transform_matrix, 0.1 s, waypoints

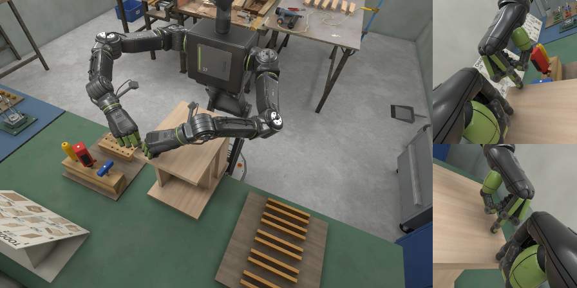R 613 -48 1120, 9 32 -94, 47 82 32, 0, tips 21 44 80, 18 46 124, 6 44 74, -10 40 66, -23 38 60. L 614 12 1122, 9 -33 -94, -49 81 -33, 0, tips 21 -44 80, 17 -48 125, 6 -44 74, -10 -40 67, -22 -39 59. Base. Camera 995 379 1778, -60 -22 -77, -41 91 6
right matrix: -0.876 0.474 0.089 0.613 0.476 0.821 0.315 -0.048 0.077 0.318 -0.945 1.120; gripper: 0.000; thumb: 0.021 0.044 0.080; index: 0.018 0.046 0.124; middle: 0.006 0.044 0.074; ring: -0.010 0.040 0.066; little: -0.023 0.038 0.060
left matrix: -0.867 -0.490 0.089 0.614 -0.490 0.807 -0.331 0.012 0.091 -0.330 -0.940 1.122; gripper: 0.000; thumb: 0.021 -0.044 0.080; index: 0.017 -0.048 0.125; middle: 0.006 -0.044 0.074; ring: -0.010 -0.040 0.067; little: -0.022 -0.039 0.059
base: 0.000 0.000 0.000

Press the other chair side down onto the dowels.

right matrix: -0.878 0.461 0.126 0.626 0.474 0.805 0.356 -0.049 0.063 0.372 -0.926 1.111; thumb: 0.021 0.045 0.080; index: 0.017 0.048 0.124; middle: 0.006 0.044 0.075; ring: -0.011 0.040 0.066
left matrix: -0.869 -0.481 0.120 0.627 -0.490 0.796 -0.355 0.012 0.076 -0.367 -0.927 1.112; thumb: 0.021 -0.045 0.081; middle: 0.006 -0.043 0.074; ring: -0.010 -0.040 0.066; little: -0.022 -0.039 0.060
